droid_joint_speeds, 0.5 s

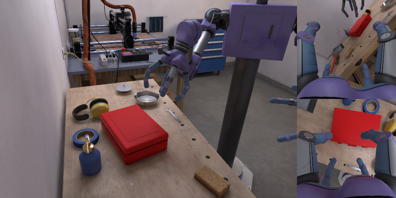R joints 40 17 99 60 -148 -137, 689 -438 226, 40 -29 -87, -91 -21 -35, 120, tips 0 -70 179, 70 0 179, 0 70 179, -69 0 179. L joints 34 4 72 115 -95 46, 729 38 211, 23 -97 -7, -97 -23 0, 195, tips 0 110 179, 110 0 179, 0 -110 179, -110 0 179. Camera 1499 -291 624, -85 -22 -47, -25 97 1

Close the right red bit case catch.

done
